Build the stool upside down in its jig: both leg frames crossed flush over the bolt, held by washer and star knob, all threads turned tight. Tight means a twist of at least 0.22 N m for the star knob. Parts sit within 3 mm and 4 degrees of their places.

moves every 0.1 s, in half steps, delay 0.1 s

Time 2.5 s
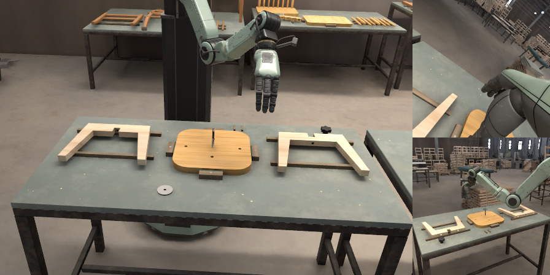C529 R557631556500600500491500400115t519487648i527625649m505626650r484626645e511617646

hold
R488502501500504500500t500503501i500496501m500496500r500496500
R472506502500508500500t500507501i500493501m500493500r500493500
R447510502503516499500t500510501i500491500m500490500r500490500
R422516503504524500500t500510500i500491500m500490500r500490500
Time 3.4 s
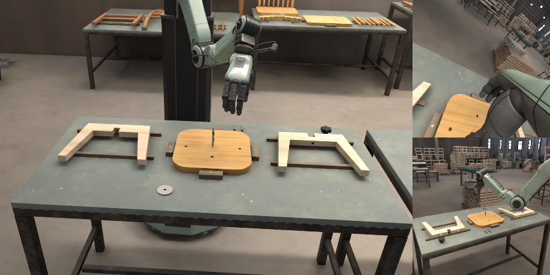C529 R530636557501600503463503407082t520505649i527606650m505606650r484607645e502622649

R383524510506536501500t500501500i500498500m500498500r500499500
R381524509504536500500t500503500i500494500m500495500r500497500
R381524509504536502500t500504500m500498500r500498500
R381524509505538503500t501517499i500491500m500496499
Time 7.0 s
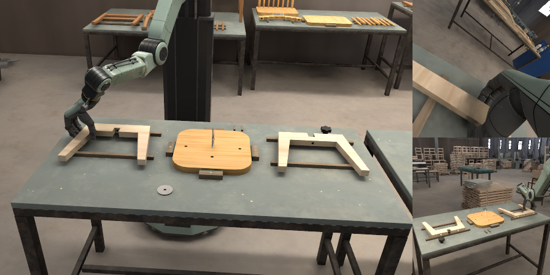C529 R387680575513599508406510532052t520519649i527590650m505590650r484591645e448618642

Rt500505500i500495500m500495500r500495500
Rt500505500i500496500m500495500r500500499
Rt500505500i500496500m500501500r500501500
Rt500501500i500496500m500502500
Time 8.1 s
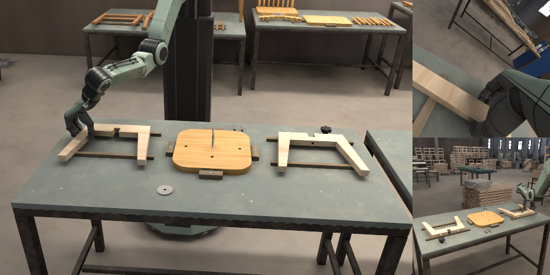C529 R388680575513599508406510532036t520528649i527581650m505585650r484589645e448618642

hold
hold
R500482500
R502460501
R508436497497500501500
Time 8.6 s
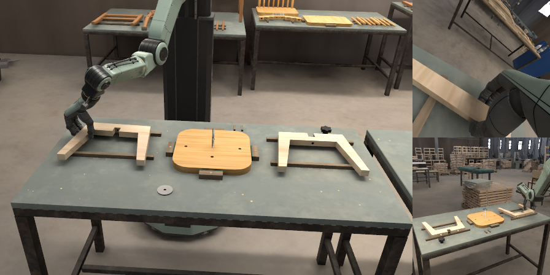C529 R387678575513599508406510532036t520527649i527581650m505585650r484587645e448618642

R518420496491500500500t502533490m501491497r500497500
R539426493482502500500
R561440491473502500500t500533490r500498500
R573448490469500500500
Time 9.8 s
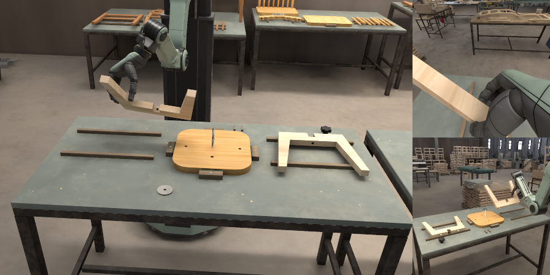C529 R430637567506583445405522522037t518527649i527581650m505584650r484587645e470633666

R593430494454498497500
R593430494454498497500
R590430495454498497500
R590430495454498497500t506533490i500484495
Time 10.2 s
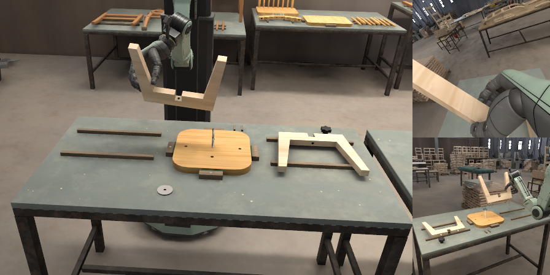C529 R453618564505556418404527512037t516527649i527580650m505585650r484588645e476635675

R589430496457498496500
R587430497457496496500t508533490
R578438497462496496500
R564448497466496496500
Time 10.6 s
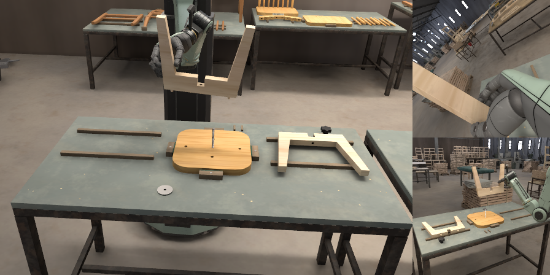C529 R470604563506531405404529503036t516527649i527580649m506585650r484588645e479636681

R545462496475498496500
R528476498484498496500t509533490
R513488500
R504496500497498496500
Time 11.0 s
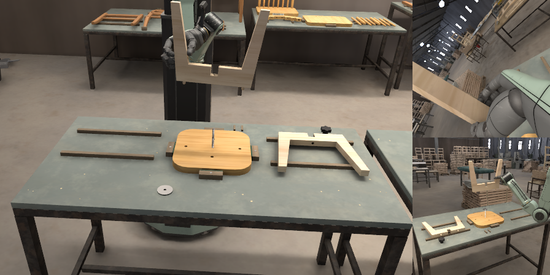C529 R482594562508512401404529496036t516527649i527580649m506585650r484588645e481636682

Rt510533490
hold
R499498502500500496500
R499504502e501506498
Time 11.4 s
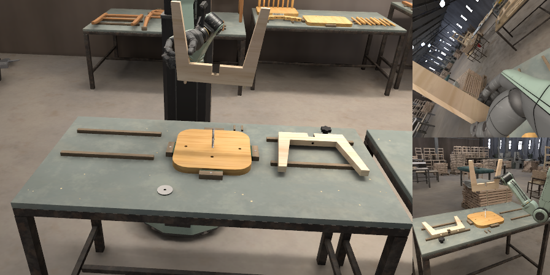C529 R482594562508511401404529495036t517527649i527580649m506585650r484588645e481636682

R499516502498500495500e501518498
R500530500t510533490e501532498
R500540500e501540498
R500548500e499542502
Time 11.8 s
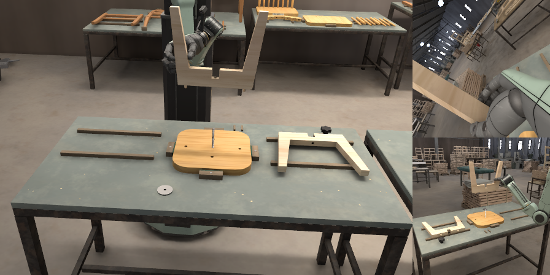C529 R482599562508511401405530495036t518527649i527580649m506585650r484588645e481640683

R499550502e498542504
R499542502t511533489r500494498e500542500
R499540502500500496500e501542498
R500540500e501540498
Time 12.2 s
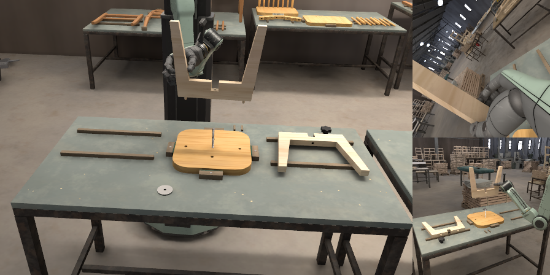C529 R482610562508511401405530495036t518527649i527580650m506585650r484588645e480650684

R500538500e501540498
R500536500e501540498
R501536503e501540498
R501536503e501540498
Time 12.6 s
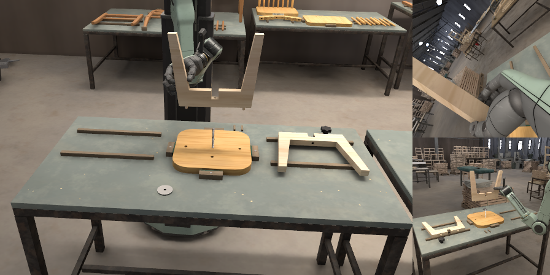C529 R482618562508511401405530495036t519527648i527581650m506585650r484587644e480658683

R500538500e501540498
R500538500e501540498
R500536500e501540498
R499536502e501540498
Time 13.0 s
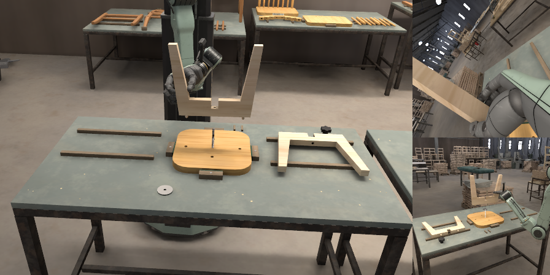C529 R482628562508511401405530495036t519527648i527581650m506585650r484587644e480667683

R499530502e503540495
R499520502e505534491
R500508500e504518493
hold
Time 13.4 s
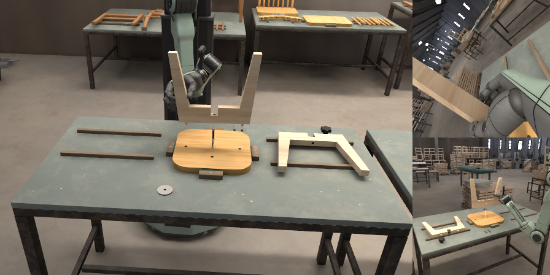C529 R482634562508511401405530495036t519527648i527581650m506585650r484587644e481676683

hold
hold
hold
Rt510532490r500500501
Rr500500502
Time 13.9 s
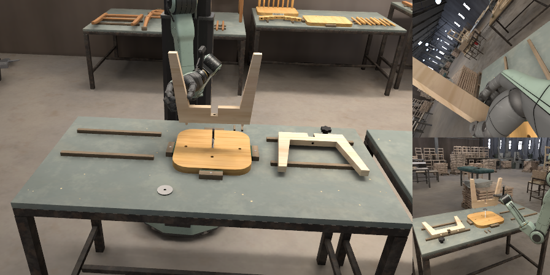C529 R482634562508511401405530495036t519527648i527581650m506585650r484587644e481676682

Rr500499502
Rm499490497r500497501
Rr500494500
Rr500492498
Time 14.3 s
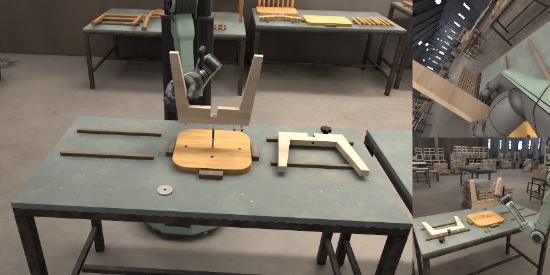C529 R482634562508511401405530495036t519528648i528581650m506585650r484589647e481676682

hold
hold
Rr500500499
Rr501500498
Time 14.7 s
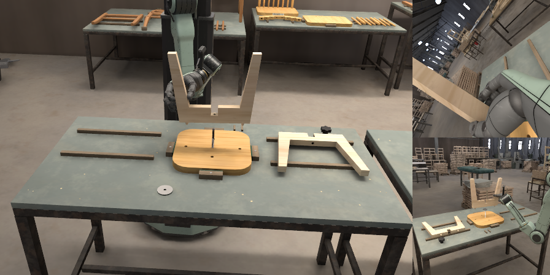C529 R482634562508511401405530495036t520527649i527581650m505585650r483587646e481676682

Rr501500498
Rr501498498
Rr501496499
R497508501499500497500r500494500
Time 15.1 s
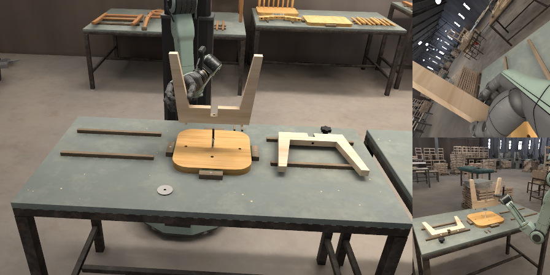C529 R482634562508511401405530495036t519528648i527581650m505585650r484589644e481676682

R496518500498498499500
R497518501
R499514502499500497500r499499501
R500508500
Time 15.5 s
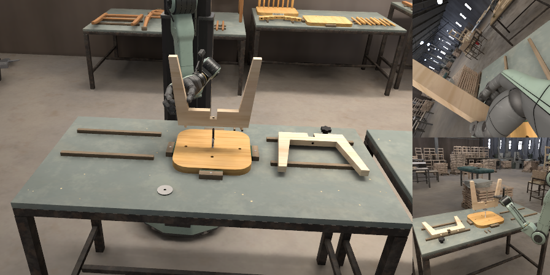C529 R481637562509511401404529494036t519527648i527581650m505585650r484588645e479677685

R500506500r499498501
Rr499496500
Rr500494499
Rr501493498
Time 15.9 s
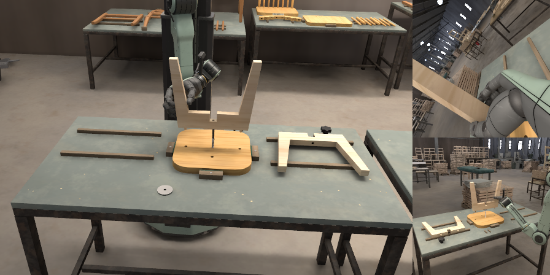C529 R481639562509510401404529494036t519528648i527581650m505585650r483589646e479677686

R500498500
hold
hold
R499502502501500498500
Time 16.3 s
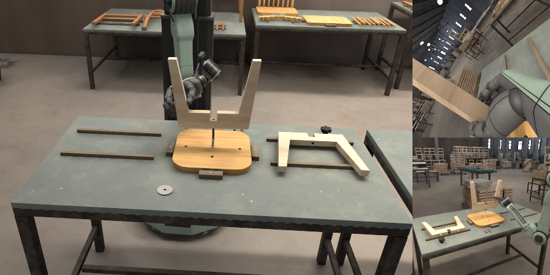C529 R481639562509510401404529494036t520527649i527581650m505585650r484588646e479677686

R499504502500500500500
R500506500500500500500
R500506500
R500506500
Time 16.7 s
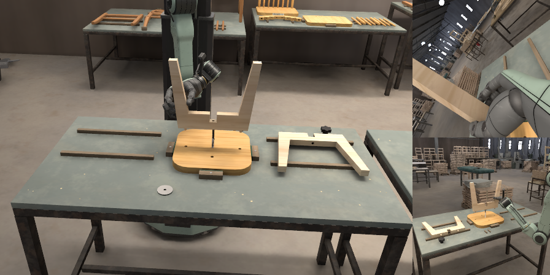C529 R481640562509511401404527494036t520527649i527581650m505585650r484587646e479677687

R502506501
R502506501
R502506501
hold
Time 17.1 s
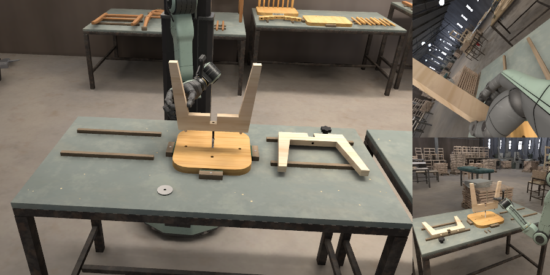C529 R481642562509511401404527495036t520527649i527581650m505585650r484587646e478677688

hold
hold
R500506500
R500516500499498497500
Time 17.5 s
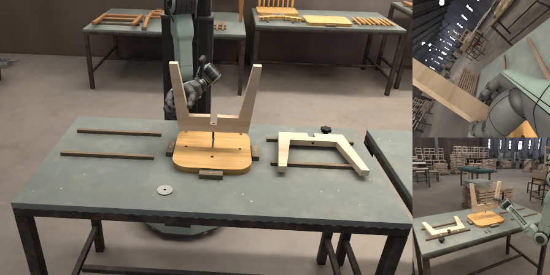C529 R482643562509511401404527494036t520527649i527581650m505585650r484587646e478677688

R499524502
R501530503
R501536503
R500534500
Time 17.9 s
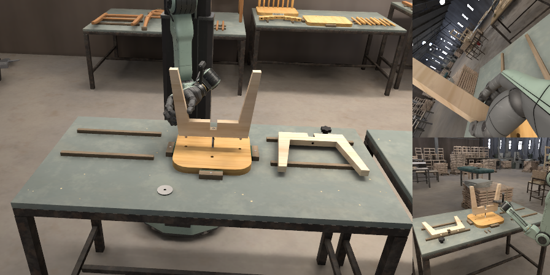C529 R482648562510511401404527494036t520527649i527581650m505585650r484587646e477677691

R500530500
R499526502
R499518502
R500512500
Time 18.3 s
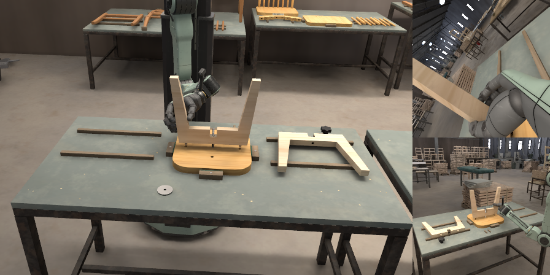C529 R482656562510511401404527493036t520527649i527581650m505585650r484587646e475677694

R500510500
R500512500
R499510502
R499508502
